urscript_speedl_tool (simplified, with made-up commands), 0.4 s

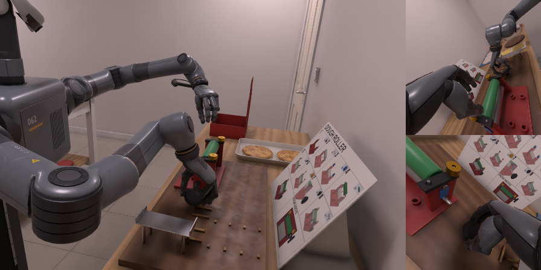R 5 439 716, -25 96 8, 97 26 -2, 47, tips 15 16 123, 26 79 125, 6 80 125, -13 41 57. L 32 286 985, 16 93 -34, -40 37 84, 44, tips 17 -17 124, 26 -77 124, 6 -77 124, -13 -40 67. Camera 509, 2 33 94, 100 -7 0

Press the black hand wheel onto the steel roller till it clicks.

right: speedl(in_tool([0.034, 0.008, -0.010, 0.50, 1.06, 0.54]), a=5)
right: rq_move(171)
right: set_thumb([0.005, -0.001, -0.002])
right: set_index([0.000, 0.000, 0.000])
right: set_middle([0.000, 0.000, 0.000])
right: set_ring([0.000, 0.000, 0.000])
left: speedl(in_tool([0.000, 0.000, 0.000, 0.00, 0.00, 0.00]), a=5)
left: rq_move(138)
left: set_thumb([0.000, 0.000, 0.000])
left: set_index([0.000, 0.000, 0.000])
left: set_middle([0.000, 0.000, 0.000])
left: set_ring([0.000, 0.000, 0.000])
